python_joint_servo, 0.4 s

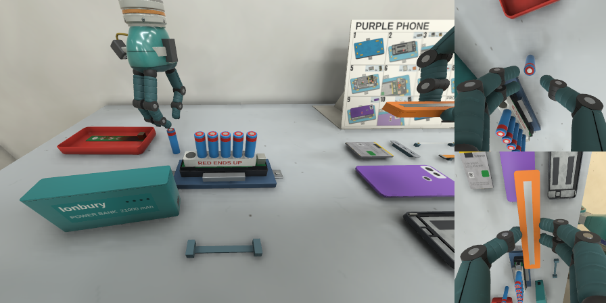R joints 96 89 -77 131 -83 79 63, 367 -263 171, -1 1 -100, -100 -2 1, 18, tips 0 -18 145, 12 18 146, -12 18 146. L joints 103 52 -90 97 -85 74 44, 491 123 97, -2 1 -100, 93 -37 -3, 26, tips 0 22 146, 12 -22 147, -12 -21 147. Torso joints 444. Base. Head 0 38. Camera 191 0 237, 79 0 -62, 0 -100 0
right.servo_j([1.676, 1.555, -1.349, 2.293, -1.447, 1.381, 1.095])
right.gripper.move(0.018)
right.move_thumb(0.000, -0.018, 0.145)
right.move_index(0.012, 0.018, 0.146)
right.move_middle(-0.012, 0.018, 0.146)
left.servo_j([1.802, 0.912, -1.578, 1.695, -1.488, 1.288, 0.768])
left.gripper.move(0.026)
left.move_thumb(0.000, 0.022, 0.146)
left.move_index(0.012, -0.022, 0.147)
left.move_middle(-0.012, -0.021, 0.147)
torso.move(0.444)
base.move(0.000, 0.000, 0.000)
head.move(-0.002, 0.665)

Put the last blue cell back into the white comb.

right.servo_j([1.675, 1.555, -1.349, 2.292, -1.448, 1.380, 1.094])
right.gripper.move(0.004)
right.move_thumb(0.000, 0.013, 0.128)
right.move_index(0.012, -0.005, 0.136)
right.move_middle(-0.012, -0.006, 0.135)
left.servo_j([1.784, 0.902, -1.587, 1.690, -1.510, 1.269, 0.773])
left.move_index(0.012, -0.021, 0.147)
left.move_middle(-0.012, -0.021, 0.146)
